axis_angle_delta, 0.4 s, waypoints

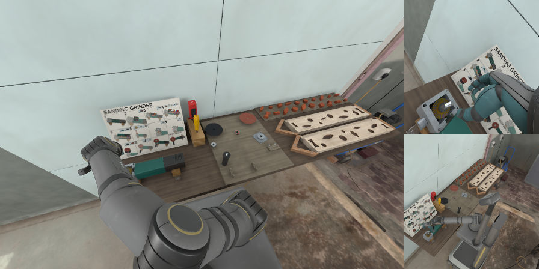R 384 390 178, 0 0 -100, 97 25 0, 44, tips 13 10 104, 18 66 105, 4 68 105. Base. Camera 13 140 674, 63 -17 -76, -27 -96 0

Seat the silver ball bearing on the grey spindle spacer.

position: 5.8 -9.4 4.4; rotation: -0.01 -0.10 0.99 0.6; gripper: 4.3; thumb: 0.0 0.1 0.0; index: 0.0 0.0 0.0; middle: 0.0 -0.1 0.0
base: 0.0 0.0 0.0
